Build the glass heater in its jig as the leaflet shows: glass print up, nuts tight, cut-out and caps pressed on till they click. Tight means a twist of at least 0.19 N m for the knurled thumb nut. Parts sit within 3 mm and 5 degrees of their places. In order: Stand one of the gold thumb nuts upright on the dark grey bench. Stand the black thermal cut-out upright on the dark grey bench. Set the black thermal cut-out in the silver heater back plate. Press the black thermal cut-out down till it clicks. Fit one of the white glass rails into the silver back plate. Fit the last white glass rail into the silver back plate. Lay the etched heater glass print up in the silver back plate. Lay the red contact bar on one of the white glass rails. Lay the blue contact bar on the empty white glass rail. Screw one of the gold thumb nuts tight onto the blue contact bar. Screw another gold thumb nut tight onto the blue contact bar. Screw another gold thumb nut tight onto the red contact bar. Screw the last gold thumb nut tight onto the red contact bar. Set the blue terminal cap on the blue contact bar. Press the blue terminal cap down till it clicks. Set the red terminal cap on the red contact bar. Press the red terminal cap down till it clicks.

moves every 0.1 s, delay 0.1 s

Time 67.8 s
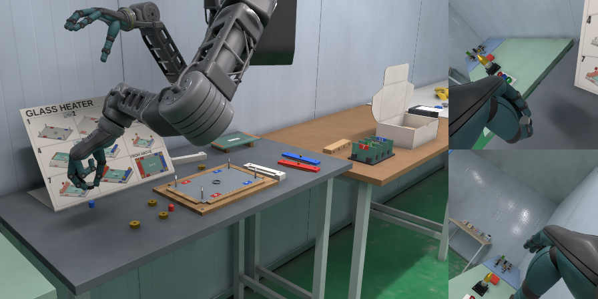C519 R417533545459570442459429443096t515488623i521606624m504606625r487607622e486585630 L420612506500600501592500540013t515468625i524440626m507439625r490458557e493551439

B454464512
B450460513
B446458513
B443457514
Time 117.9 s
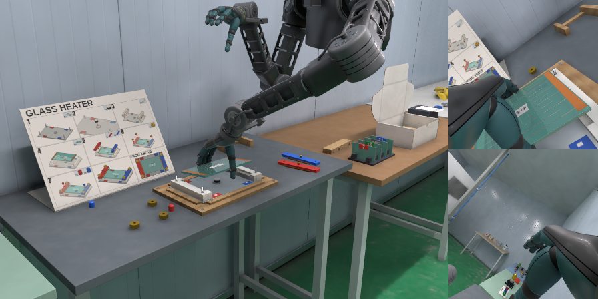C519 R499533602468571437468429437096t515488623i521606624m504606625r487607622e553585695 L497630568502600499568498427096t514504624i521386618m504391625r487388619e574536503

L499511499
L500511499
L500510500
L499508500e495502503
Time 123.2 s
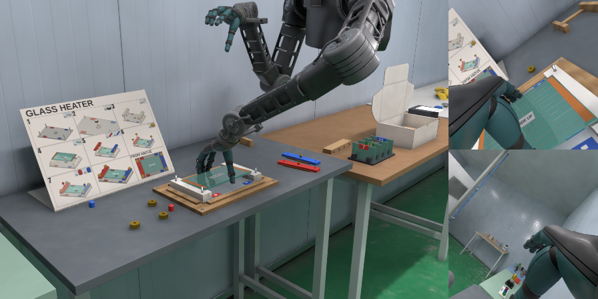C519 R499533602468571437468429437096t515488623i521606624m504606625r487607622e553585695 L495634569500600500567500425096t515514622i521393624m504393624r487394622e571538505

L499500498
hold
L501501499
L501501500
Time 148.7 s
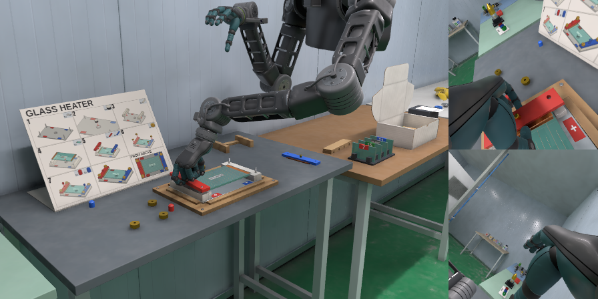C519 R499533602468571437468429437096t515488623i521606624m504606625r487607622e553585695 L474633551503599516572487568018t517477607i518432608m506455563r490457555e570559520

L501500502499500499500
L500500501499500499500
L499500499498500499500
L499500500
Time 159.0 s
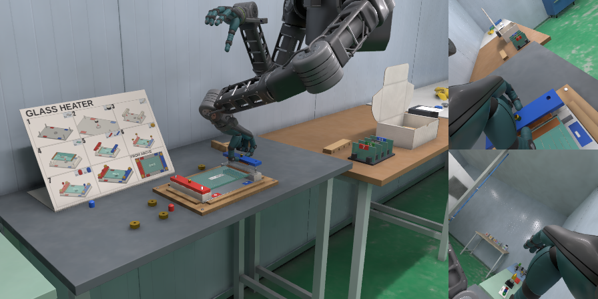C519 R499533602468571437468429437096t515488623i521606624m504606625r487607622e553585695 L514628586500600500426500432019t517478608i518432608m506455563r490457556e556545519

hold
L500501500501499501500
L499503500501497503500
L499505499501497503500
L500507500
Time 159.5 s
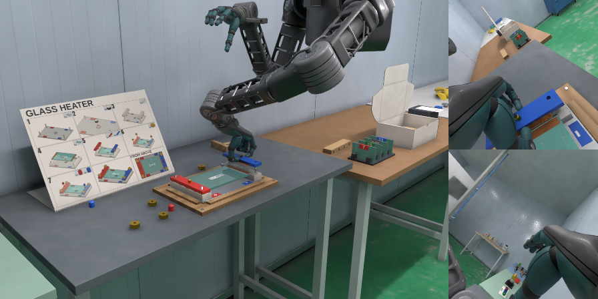C519 R499533602468571437468429437096t515488623i521606624m504606625r487607622e553585695 L514629586498600501428499431019t517478608i518432608m506455563r490457556e557546518

L500508500i501514494e499500501
L500507501
L500505500
L499503500500499500500t501487495i503514494
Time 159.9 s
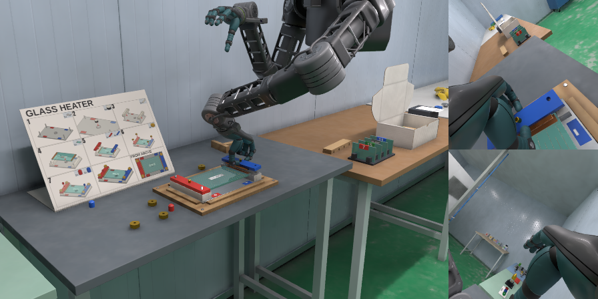C519 R499533602468571437468429437096t515488623i521606624m504606625r487607622e553585695 L514632586496600501428498430015t517475607i517434607m506455563r490457556e557546519

hold
hold
hold
hold
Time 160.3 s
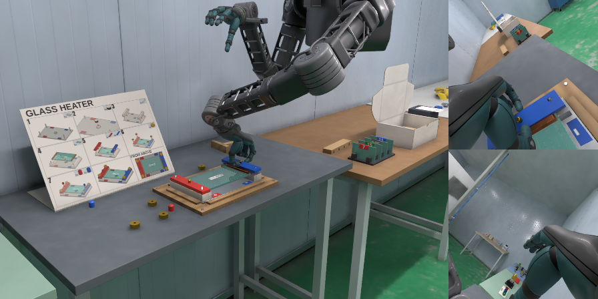C519 R499533602468571437468429437096t515488623i521606624m504606625r487607622e553585695 L513632586496600501429499430015t518474607i519434608m506455563r490457556e557546519

hold
L499499498
hold
hold
hold
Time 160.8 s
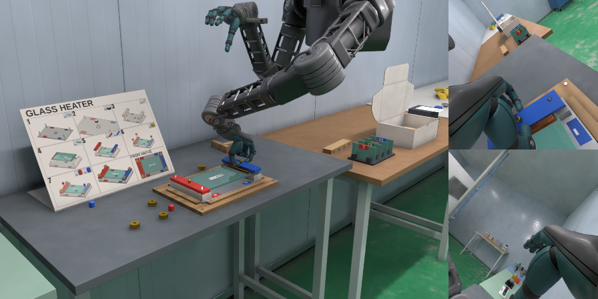C519 R499533603468571437468429437096t515488623i521606624m504606625r487607622e553585695 L513632586496600501429499430014t518474607i519434608m506455563r490457556e557546519

L499505498
L499510498
L499509498
hold
L500504499
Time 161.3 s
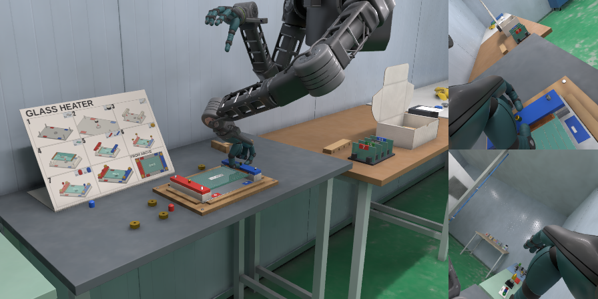C519 R499533602468570437468429437096t515488623i521606624m504606625r487607622e553585695 L513634586496600501429498430014t518473605i519433609m506455563r490457556e557547519

hold
Lt500492498i501512494
Lt500497499i500505498
Lt500501500i500499500
Lt500504501i500497500
Lt500506501i500495500
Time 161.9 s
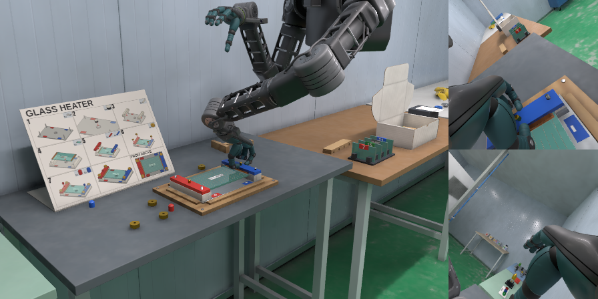C519 R499533602468571437468429437096t515488623i521606624m504606625r487607622e553585695 L513635585496600501429498430015t517473605i518431609m506455563r490457556e557548520

Lt498510501i498490499m500501505r500502504
Lt498509502i498492499m500502507r500503506
Lt499507501i499496499m500502508r500503507
L501499500t500502500i499500499m500500506r500501506
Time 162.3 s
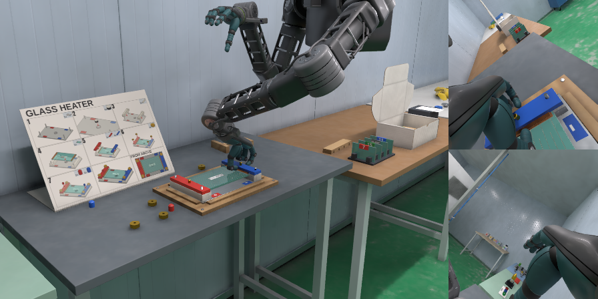C519 R498533602468571437468429437096t515488623i521606624m504606625r487607622e553585695 L513635585496600501429498430028t516482606i517422608m506457567r490459559e557548520

L500491500t500499500m500499504
L499482500500499500500i499501500r500500503
L497472497500494501500t500499500i500501500
L494466491500486501500m500500501
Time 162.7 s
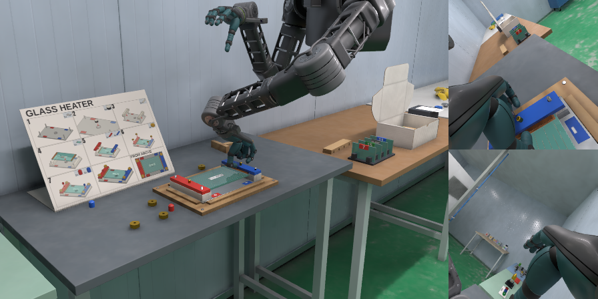C519 R499533602468570437468429437096t515488623i521606624m504606625r487607622e553585695 L513632585496600501429498429029t516483607i516422607m506456573r490460565e557546518

L484467478500474500500e518481476
L474473465501464500500e523481475
L467483456501455500500e528485476
L466492454501449500500e529489479
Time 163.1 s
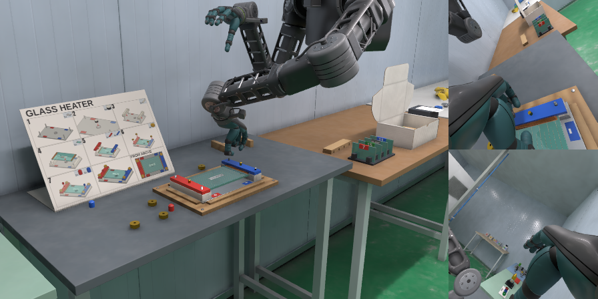C519 R498533602468570437468429437096t515488623i521606624m504606625r487607622e553585695 L507619577495600500456498410028t516483607i516423607m506456574r490460566e564539509

L467498455501447500500e527491483
L469500457500447501500e524490486
L471501461500449501500e519490489
L473501464501451501500
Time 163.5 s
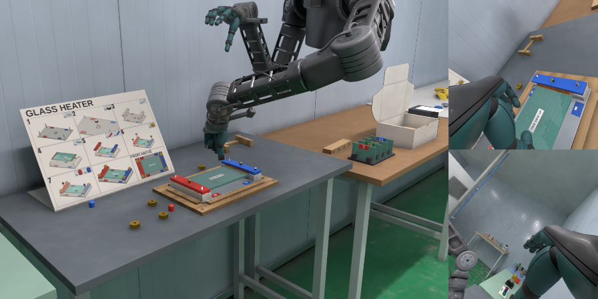C519 R498532602468570437468429437096t515488623i521606624m504606625r487607622e553585695 L493617559496600498527499404028t516483607i516423607m506456574r490460566e575535502

L475500467501454501500
L476500469501457501500e508502498
L476501470500458500500e508517504
L474502466500456500500e508530510
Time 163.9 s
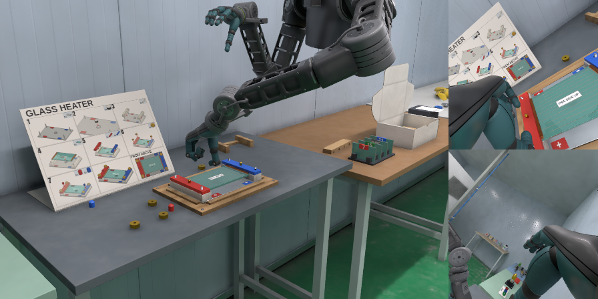C519 R499533602468570437468429437096t515488623i521606624m504606625r487607622e553585695 L483617545498600498580500441028t516483607i516423607m506456574r490460566e579533500

L471502461500452500500e502532514
L468504456500451500500
L465507454500452500500
L470514460500460501500
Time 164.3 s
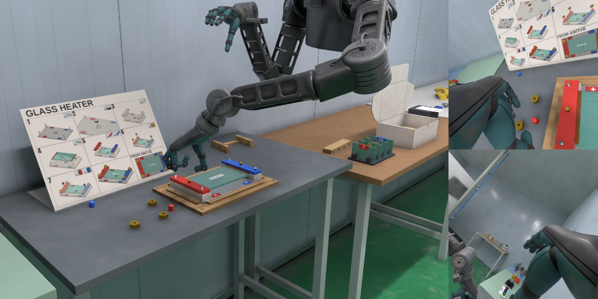C519 R499533602468571437468429437096t515488623i521606624m504606625r487607622e553585695 L471618529500600499600500501028t516483607i516423607m506456574r490460566e579544504

L477521470500469500500
L487523482499480500500
L493519492499488500500
L498512498
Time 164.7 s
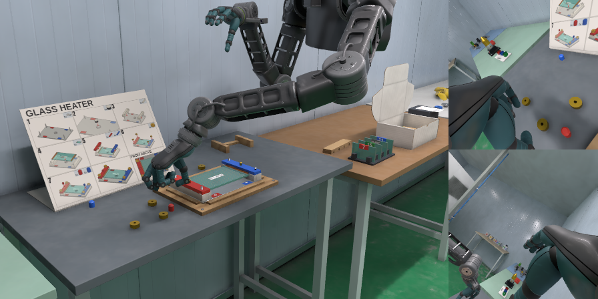C519 R498533602468571437468429437096t515488623i521606624m504606625r487607622e553585695 L461625516500600500588500547028t516483607i516423607m506456574r490460566e570552514

L500505500499498500500
hold
hold
hold
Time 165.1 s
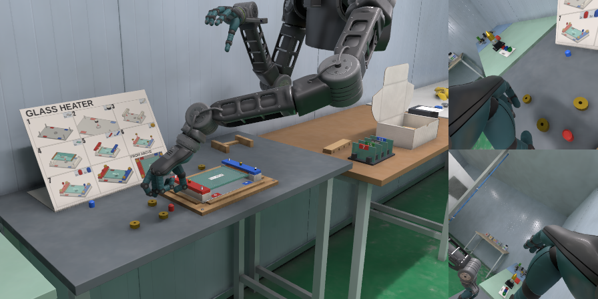C519 R499533602468570437468429437096t515488623i521606624m504606625r487607622e553585695 L461627516500600499586500550028t516483607i516423607m506456574r490460566e569553515

hold
L500501501
L501501501
hold
hold
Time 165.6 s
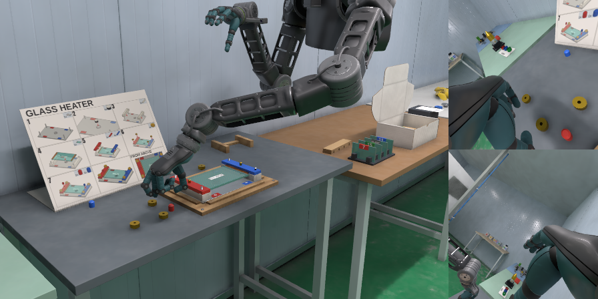C519 R499533602468571437468429437096t515488623i521606624m504606625r487607622e553585695 L461627516500600499587500550028t516483607i516423607m506456574r490460566e569553515

hold
L495506502501500500500t501496499i501505500
L492513503t501494499
L492519504i501505500
L495523502i500502499m500500499r500500499
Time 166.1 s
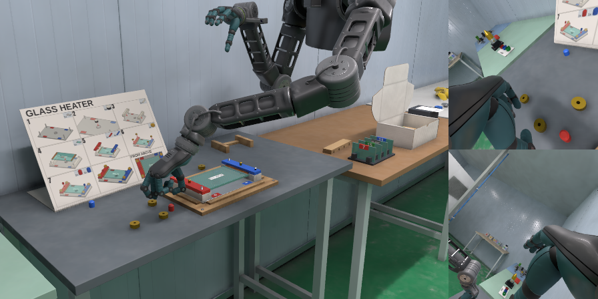C519 R499533602468571437468429437096t515488623i521606624m504606625r487607622e553585695 L459630517500600500587500550023t517480606i517427607m506456574r490460566e567554517

L498526501i500501500m499500500r501500500
L499525501i500504499m500500499r500500499
L500522500i500500501m500500501r500500501
L500517499
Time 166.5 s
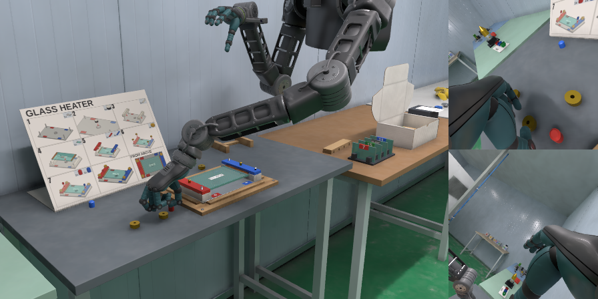C519 R499533602468571437468429437096t515488623i521606624m504606625r487607622e553585695 L458640517501600500587499550019t517477606i517430607m506456574r490460566e564557522

L500510499
hold
L500500500
hold
